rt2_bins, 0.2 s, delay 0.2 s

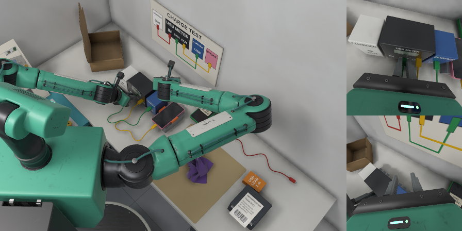R 609 -325 163, 77 1 -64, 1 -100 0, 36. L 592 -165 52, 48 -48 -73, -70 -71 0, 12. Base. Camera -310 -341 1301, 54 -1 -84, 2 -100 2

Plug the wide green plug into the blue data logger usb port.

0 128 128 128 128 128 128 172 129 126 128 128 128 128 255 128 128 128
